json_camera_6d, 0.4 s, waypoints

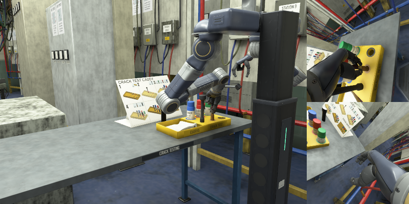R 582 -178 1627, 1 98 19, -91 -7 40, 56, tips 15 11 124, 24 82 125, 7 82 126, -10 40 66, -22 39 59. L 336 50 1380, -16 96 24, -19 21 -96, 10, tips 15 -35 124, 24 -57 125, 6 -61 125, -10 -43 56, -22 -42 51. Base. Camera 420, -2 -98 -20
{"right": {"position": [0.582, -0.178, 1.627], "rotation": [-0.410, 0.183, -0.894, -0.912, -0.067, 0.405], "gripper": 0.056, "thumb": [0.015, 0.011, 0.124], "index": [0.024, 0.082, 0.125], "middle": [0.007, 0.082, 0.126], "ring": [-0.010, 0.040, 0.066], "little": [-0.022, 0.039, 0.059]}, "left": {"position": [0.336, 0.050, 1.380], "rotation": [0.969, 0.201, -0.146, -0.187, 0.205, -0.961], "gripper": 0.010, "thumb": [0.015, -0.035, 0.124], "index": [0.024, -0.057, 0.125], "middle": [0.006, -0.061, 0.125], "ring": [-0.010, -0.043, 0.056], "little": [-0.022, -0.042, 0.051]}, "base": [0.000, 0.000, 0.000]}

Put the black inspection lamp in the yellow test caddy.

{"right": {"position": [0.582, -0.178, 1.627], "rotation": [-0.410, 0.183, -0.894, -0.912, -0.067, 0.404], "gripper": 0.056, "thumb": [0.015, 0.012, 0.124], "index": [0.024, 0.082, 0.125], "middle": [0.007, 0.082, 0.126], "ring": [-0.010, 0.040, 0.065], "little": [-0.021, 0.039, 0.060]}, "left": {"position": [0.336, 0.050, 1.380], "rotation": [0.969, 0.201, -0.146, -0.187, 0.206, -0.961], "gripper": 0.055, "thumb": [0.015, -0.011, 0.124], "index": [0.024, -0.082, 0.125], "middle": [0.006, -0.083, 0.125], "ring": [-0.010, -0.041, 0.064], "little": [-0.022, -0.040, 0.056]}, "base": [0.000, 0.000, 0.000]}
